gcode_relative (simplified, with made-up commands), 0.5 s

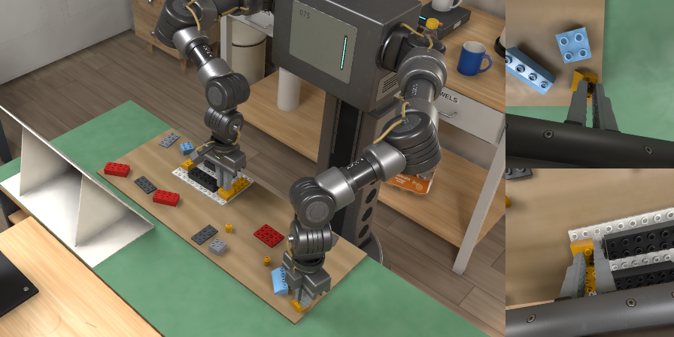R 496 6 54, 0 0 -100, 8 -100 0, 13. L 619 389 39, 0 0 -100, 20 98 0, 9. Base. Camera 1321 879 1172, -55 -51 -66, -70 71 3

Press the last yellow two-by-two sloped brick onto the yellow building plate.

T1 G91 G1 X13.2 Y-18.7 Z28.4 A0.1 B0.1 C6.0 S12.7
T2 G91 G1 X-9.0 Y-19.0 Z36.2 A-0.1 B0.0 C-7.7 S0.0
